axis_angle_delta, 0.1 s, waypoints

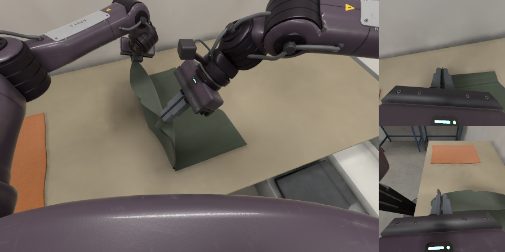R 350 49 483, -26 69 -68, 91 40 6, 4. L 722 219 348, 56 42 -72, 24 -91 -34, 6. Base. Head 0 60. Camera 124 0 829, 49 0 -87, 0 -100 0

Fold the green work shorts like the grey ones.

right position: 0.5 -1.6 -1.6; rotation: -0.88 -0.43 0.20 2.2; gripper: 0.0
left position: 0.3 -0.7 -0.7; rotation: -0.41 -0.29 0.87 0.9; gripper: 0.6
base: 0.0 -0.1 0.0
head: -1.0 0.2
